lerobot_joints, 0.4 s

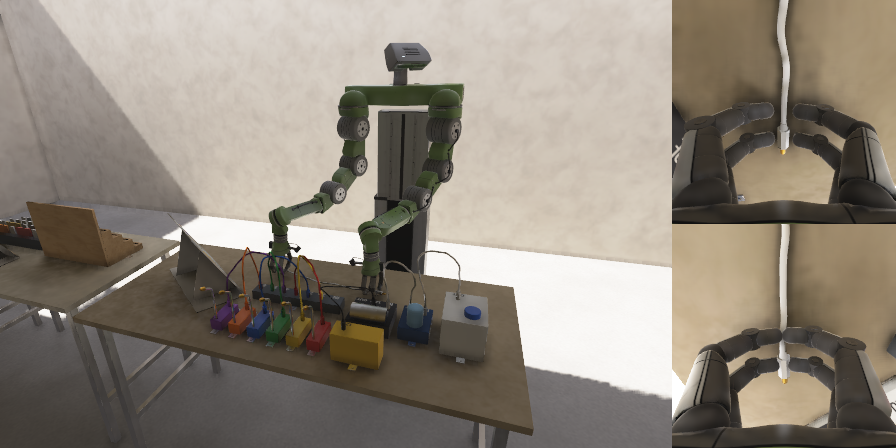R joints 25 1 40 50 31 -108 8, 490 -402 20, 0 -6 -100, 100 3 0, 0, tips 18 -9 130, 18 6 130, -18 11 129, -18 -12 129. L joints -25 8 37 41 30 -106 55, 509 12 5, 0 6 -100, -100 7 0, 18, tips 18 16 131, 18 -18 131, -18 -18 131, -18 18 131. Torso joints 788. Base. Camera 1765 344 827, -86 -33 -38, -35 94 -3
{"right_j1.pos": 24.7, "right_j2.pos": 1.2, "right_j3.pos": 40.2, "right_j4.pos": 49.5, "right_j5.pos": 31.5, "right_j6.pos": -108.3, "right_j7.pos": 8.3, "right_grip.pos": 0, "right_thumb_x.pos": 18.2, "right_thumb_y.pos": -8.5, "right_thumb_z.pos": 129.5, "right_index_x.pos": 18.4, "right_index_y.pos": 6.1, "right_index_z.pos": 129.6, "right_middle_x.pos": -18.4, "right_middle_y.pos": 11.5, "right_middle_z.pos": 129.0, "right_ring_x.pos": -18.4, "right_ring_y.pos": -12.4, "right_ring_z.pos": 129.3, "left_j1.pos": -25.1, "left_j2.pos": 8.2, "left_j3.pos": 37.1, "left_j4.pos": 40.6, "left_j5.pos": 30.2, "left_j6.pos": -105.6, "left_j7.pos": 54.5, "left_grip.pos": 14, "left_thumb_x.pos": 18.0, "left_thumb_y.pos": 16.0, "left_thumb_z.pos": 131.1, "left_index_x.pos": 18.4, "left_index_y.pos": -18.1, "left_index_z.pos": 130.7, "left_middle_x.pos": -18.4, "left_middle_y.pos": -17.5, "left_middle_z.pos": 131.2, "left_ring_x.pos": -18.4, "left_ring_y.pos": 18.0, "left_ring_z.pos": 130.9, "t1.pos": 787.6, "forward.pos": 0.0, "left.pos": 0.0, "turn_left.pos": 0.0}

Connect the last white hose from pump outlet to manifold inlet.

{"right_j1.pos": 24.7, "right_j2.pos": 1.3, "right_j3.pos": 40.2, "right_j4.pos": 49.5, "right_j5.pos": 31.5, "right_j6.pos": -108.3, "right_j7.pos": 8.3, "right_grip.pos": 0, "right_thumb_x.pos": 18.2, "right_thumb_y.pos": 9.3, "right_thumb_z.pos": 116.3, "right_index_x.pos": 18.4, "right_index_y.pos": -20.7, "right_index_z.pos": 107.6, "right_middle_x.pos": -18.4, "right_middle_y.pos": -14.3, "right_middle_z.pos": 109.7, "right_ring_x.pos": -18.4, "right_ring_y.pos": 14.3, "right_ring_z.pos": 110.0, "left_j1.pos": -25.1, "left_j2.pos": 8.4, "left_j3.pos": 36.3, "left_j4.pos": 40.4, "left_j5.pos": 29.5, "left_j6.pos": -104.0, "left_j7.pos": 53.9, "left_grip.pos": 6, "left_thumb_x.pos": 18.0, "left_thumb_y.pos": 11.9, "left_thumb_z.pos": 131.1, "left_index_x.pos": 18.4, "left_index_y.pos": -10.4, "left_index_z.pos": 130.7, "left_middle_x.pos": -18.4, "left_middle_y.pos": -11.0, "left_middle_z.pos": 131.2, "left_ring_x.pos": -18.4, "left_ring_y.pos": 11.7, "left_ring_z.pos": 130.9, "t1.pos": 787.7, "forward.pos": 0.0, "left.pos": -0.1, "turn_left.pos": 0.0}
